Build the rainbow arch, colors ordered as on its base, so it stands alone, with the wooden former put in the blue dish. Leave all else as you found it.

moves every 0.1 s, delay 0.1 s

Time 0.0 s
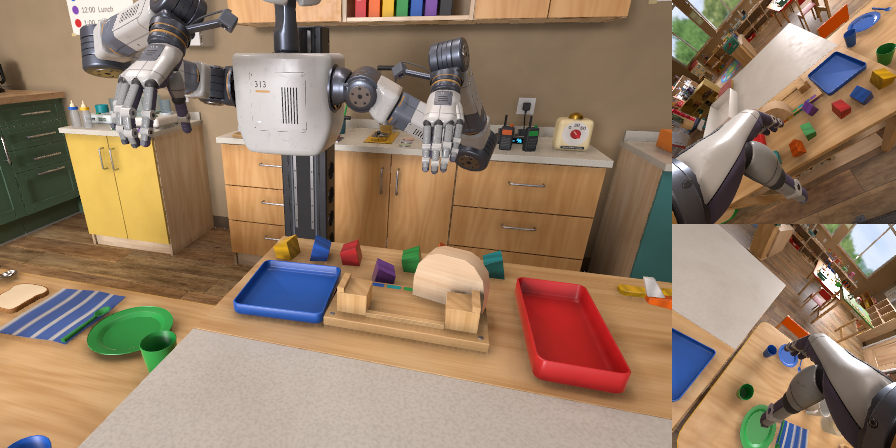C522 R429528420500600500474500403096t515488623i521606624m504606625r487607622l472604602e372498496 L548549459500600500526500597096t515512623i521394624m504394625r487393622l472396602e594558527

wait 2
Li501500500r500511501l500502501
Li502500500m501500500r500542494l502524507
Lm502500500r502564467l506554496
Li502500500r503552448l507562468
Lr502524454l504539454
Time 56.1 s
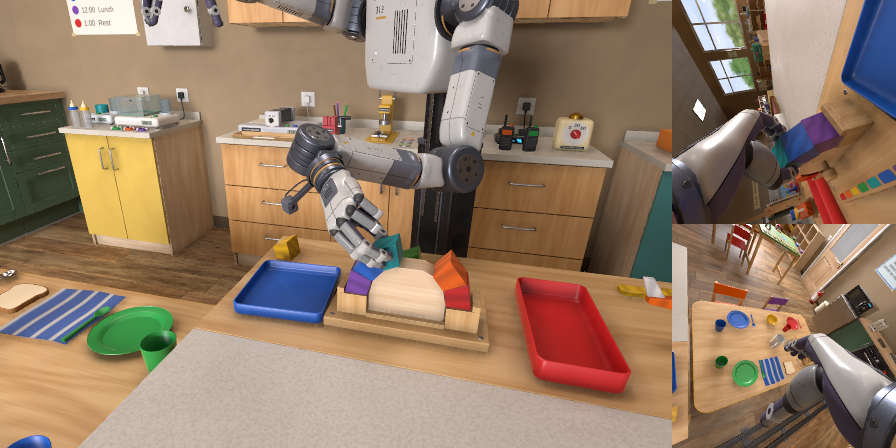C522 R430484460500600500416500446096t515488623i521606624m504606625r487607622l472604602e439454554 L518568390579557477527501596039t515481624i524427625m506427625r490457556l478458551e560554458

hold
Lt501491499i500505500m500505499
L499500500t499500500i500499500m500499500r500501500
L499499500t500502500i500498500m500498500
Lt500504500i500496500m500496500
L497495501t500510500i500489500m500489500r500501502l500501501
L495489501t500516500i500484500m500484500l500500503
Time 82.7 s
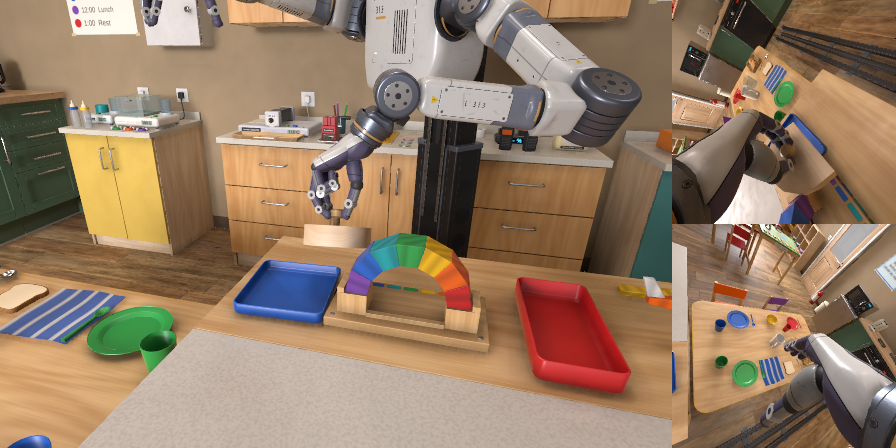C522 R430484460500600500416500446096t515488623i521606624m504606625r487607622l472604602e439454554 L497563418500599484591493460016t515469624i524438625m507438624r490457556l478458551e597521418

L469508479521499497500
L471509480520499497500
L472511481518499497500t503479493
L477513485515500497500
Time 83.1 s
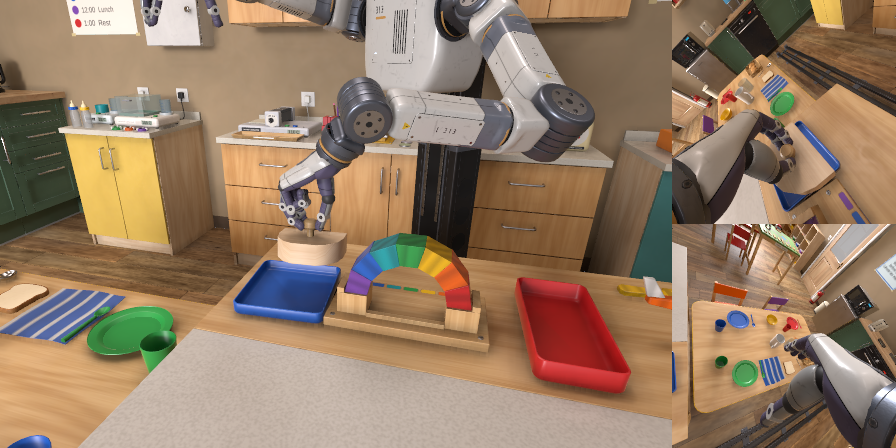C522 R430484459500600500416500446096t515488623i521606624m504606625r487607622l472604602e439454554 L486566412505599511592500460016t515469624i524438625m506438624r490457556l478458551e579526419

L483513488511500498500
L491511493506500499500
L496508496503499499500
L499504499
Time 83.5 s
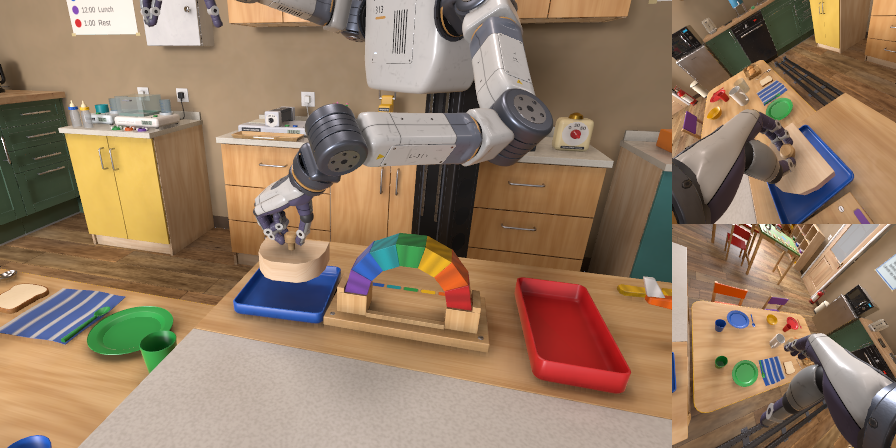C522 R430484459500600500416500446096t515488623i521606624m504606625r487607622l472604602e439454554 L480571408507597524592503460016t515469624i524438625m506438624r490457556l478458551e570527420

hold
L500500500499500500500
L500500500
hold
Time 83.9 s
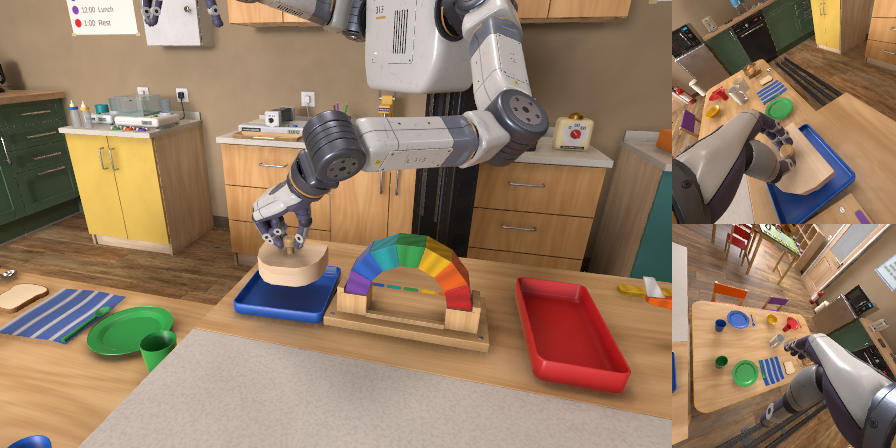C522 R430484459500600500416500446096t515488623i521606624m504606625r487607622l472604602e439454554 L480572408508597525592503461016t515469624i524438625m506438624r490457556l478458551e569527420

L500503501499500500500
L500508501498500501500
L500513502497500501500
L500516501497500500500
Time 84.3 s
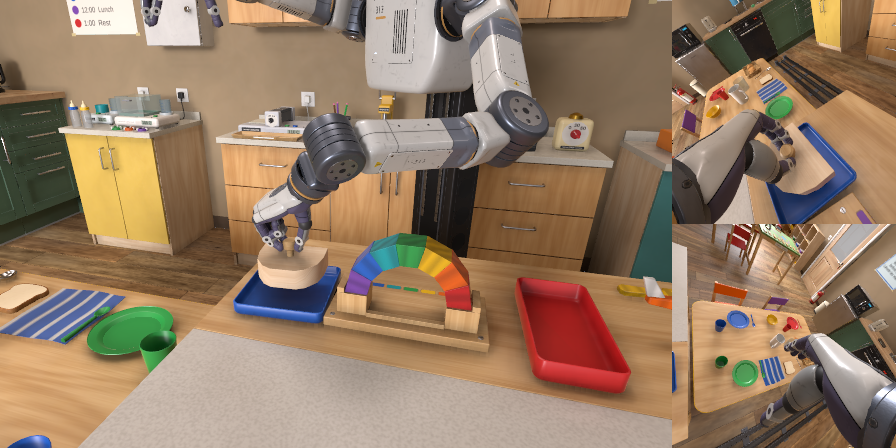C522 R430484460500600500416500446096t515488623i521606624m504606625r487607622l472604602e439454554 L480575408507597522592502461016t515469624i524438625m506438624r490457556l478458551e570528421

L500516501498500500500
L500515501
L500513500
L500510500
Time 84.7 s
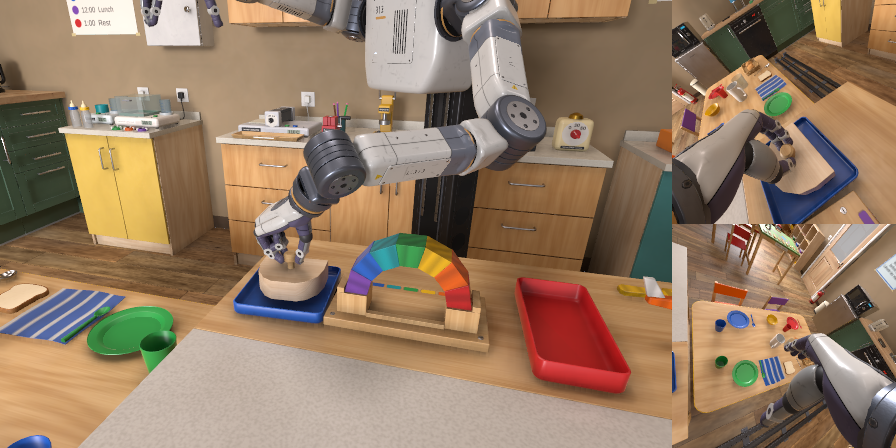C522 R430484460500600500416500446096t515488623i521606624m504606625r487607622l472604602e439454554 L480580408507598521592502461016t515469624i524438625m506438624r490457556l478458551e569530422

L500506500
hold
hold
Lt502485495i498510496m500505498
Lt501495499i499504499m500502500
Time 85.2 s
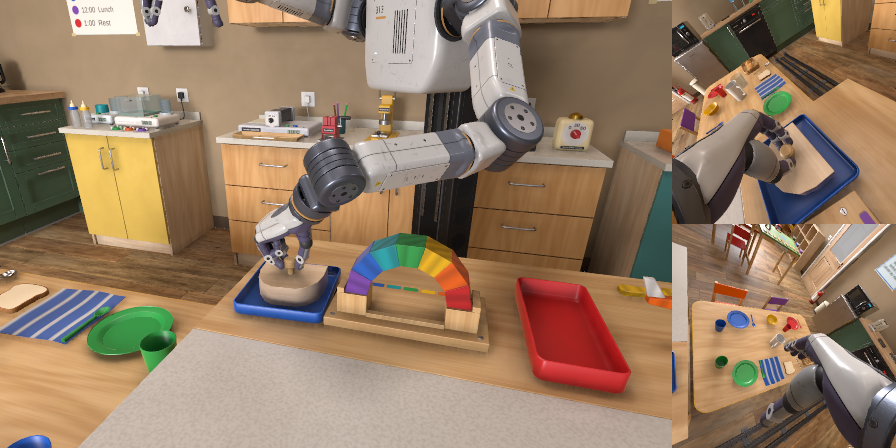C522 R430484460500600500416500446096t515488623i521606624m504606625r487607622l472604602e439454554 L480582408507598521592502461016t516469624i524437625m507438625r490457556l478458551e569530423

L500499499t500501500i500499500m500499500
L500497499t500503500i500497500m500497500
L500491499t500505500i500495500m500495500
L500482499t500517500i501483500m500482500r500502504l500502504
L500471500t500518500i499482500m500482500r500501504l500501503
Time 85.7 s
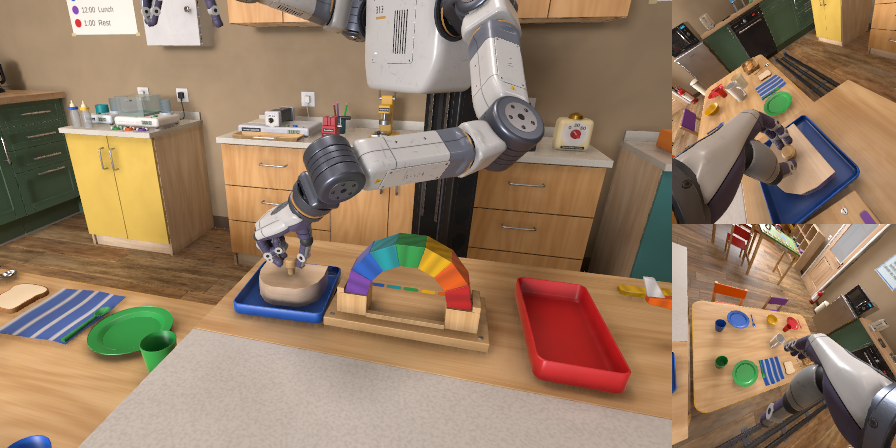C522 R430484460500600500416500446096t515488623i521606624m504606625r487607622l472604602e439454554 L480579408507598521592502461030t515476624i525430626m507431625r490458556l478459551e569529422

L500462503t500513500i499487500r500502507l501502506
L503458514m500495500
L507460524r500500504l500500503
L508468528r500500502l500500502
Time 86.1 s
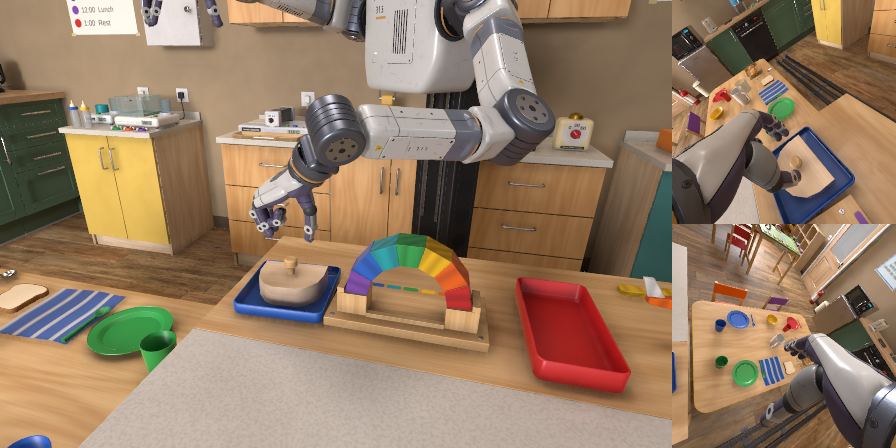C522 R430484459500600500416500446096t515488623i521606624m504606625r487607622l472604602e439454554 L480564412507598520592502461056t515489624i524417626m507418625r490459563l478461557e574526419

L507476523r500500502
L504484515
L502491508r500500502l501500501
hold
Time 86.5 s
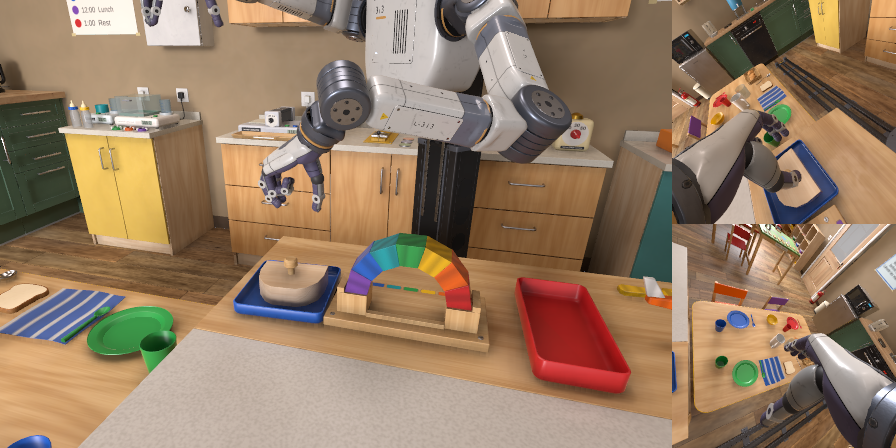C522 R430484460500600500416500446096t515488623i521606624m504606625r487607622l472604602e439454554 L483557419507598520592502461056t515489624i524417626m507418625r490459565l478461559e577525418

hold
hold
hold
hold
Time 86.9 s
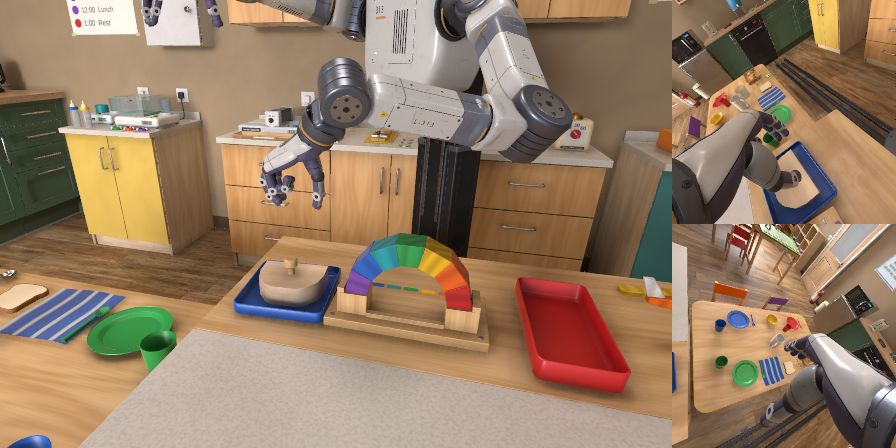C522 R430484460500600500416500446096t515488623i521606624m504606625r487607622l472604602e439454554 L483557419507598521592502461056t515489624i524417626m507418625r490459566l479461559e577525418

hold
hold
hold
hold
